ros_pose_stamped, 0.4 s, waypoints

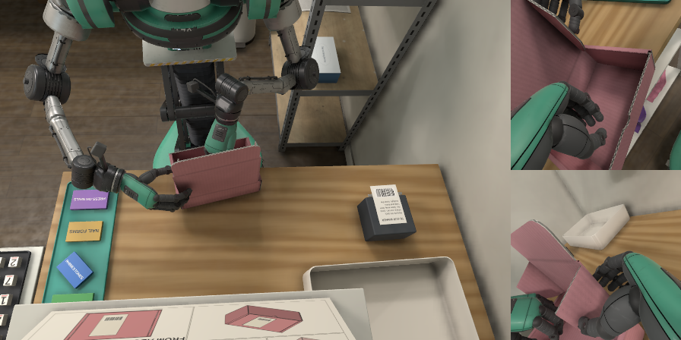R 474 -51 935, -35 86 -37, 93 38 1, 55, tips 15 11 124, 21 81 125, 4 80 125, -13 80 121, -27 82 109. L 361 55 870, -17 10 -98, -84 50 20, 10, tips 16 -37 122, 21 -61 124, 4 -63 124, -12 -66 122, -28 -68 109. Base. Camera 818 49 1696, -42 11 -90, 15 99 5
right_pose: {position: {x: 0.4745, y: -0.0506, z: 0.9346}, orientation: {x: -0.460, y: -0.688, z: -0.315, w: 0.465}}
right_gripper: {position: 0.0548}
right_thumb: {thumb_x: 0.0146, thumb_y: 0.0109, thumb_z: 0.1242}
right_index: {index_x: 0.0211, index_y: 0.0812, index_z: 0.1249}
right_middle: {middle_x: 0.0042, middle_y: 0.0803, middle_z: 0.1250}
right_ring: {ring_x: -0.0126, ring_y: 0.0804, ring_z: 0.1214}
right_little: {little_x: -0.0271, little_y: 0.0823, little_z: 0.1095}
left_pose: {position: {x: 0.3611, y: 0.0551, z: 0.8696}, orientation: {x: 0.491, y: -0.866, z: -0.087, w: 0.047}}
left_gripper: {position: 0.0102}
left_thumb: {thumb_x: 0.0160, thumb_y: -0.0369, thumb_z: 0.1222}
left_index: {index_x: 0.0210, index_y: -0.0615, index_z: 0.1239}
left_middle: {middle_x: 0.0038, middle_y: -0.0628, middle_z: 0.1244}
left_ring: {ring_x: -0.0124, ring_y: -0.0663, ring_z: 0.1216}
left_little: {little_x: -0.0278, little_y: -0.0684, little_z: 0.1091}
base: {forward: 0.0000, left: 0.0000, turn_left: 0.000}

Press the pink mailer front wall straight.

right_pose: {position: {x: 0.4750, y: -0.0810, z: 0.9346}, orientation: {x: -0.460, y: -0.688, z: -0.315, w: 0.465}}
right_gripper: {position: 0.0529}
right_thumb: {thumb_x: 0.0154, thumb_y: 0.0132, thumb_z: 0.1242}
right_index: {index_x: 0.0211, index_y: 0.0809, index_z: 0.1249}
right_middle: {middle_x: 0.0042, middle_y: 0.0799, middle_z: 0.1248}
right_ring: {ring_x: -0.0126, ring_y: 0.0803, ring_z: 0.1212}
right_little: {little_x: -0.0271, little_y: 0.0825, little_z: 0.1094}
left_pose: {position: {x: 0.3279, y: 0.0700, z: 0.8746}, orientation: {x: 0.680, y: -0.730, z: -0.049, w: 0.037}}
left_gripper: {position: 0.0225}
left_thumb: {thumb_x: 0.0154, thumb_y: -0.0280, thumb_z: 0.1247}
left_index: {index_x: 0.0210, index_y: -0.0663, index_z: 0.1252}
left_middle: {middle_x: 0.0038, middle_y: -0.0659, middle_z: 0.1251}
left_ring: {ring_x: -0.0125, ring_y: -0.0662, ring_z: 0.1216}
left_little: {little_x: -0.0276, little_y: -0.0679, little_z: 0.1095}
base: {forward: 0.0000, left: -0.0002, turn_left: 0.000}
